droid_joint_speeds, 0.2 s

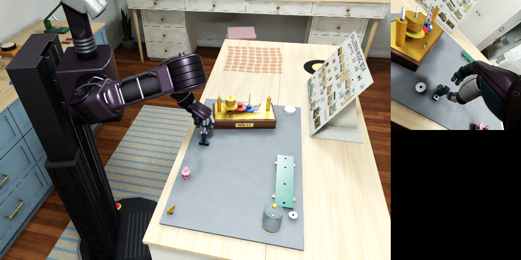R joints 115 17 -125 134 62 -82 141, 412 -53 979, 0 0 -100, 94 -35 0, 25, tips 12 21 105, 20 59 105, 5 58 105, -8 34 56, -17 33 50. Torso joints 682. Base. Camera 346 -948 1704, 3 77 -64, 100 -8 -5

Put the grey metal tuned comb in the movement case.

[-0.10, -0.16, -0.24, -0.10, -0.19, 0.14, 0.17, 0.69, 0.000, 0.000, 0.000, 0.000, 0.000, 0.000, 0.000, 0.000, 0.000, 0.000, 0.000, 0.000, 0.000, 0.000, 0.000, 0.002, 0.000, 0.000, 0.00]
